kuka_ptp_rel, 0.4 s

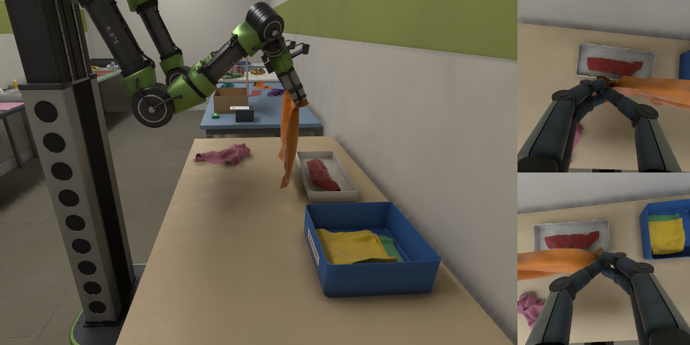R joints -4 15 116 39 -98 100, 603 -121 337, 47 0 -88, 0 -100 0, 0, tips 0 -6 145, 12 4 146, -12 3 146. L joints -5 15 115 38 -97 101, 604 111 336, 47 0 -88, 0 -100 0, 0, tips 0 6 144, 12 -5 146, -12 -3 146. Torso joints 732. Base. Camera 438 -1074 524, 5 91 -40, 100 -5 0

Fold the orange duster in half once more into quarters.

; hold
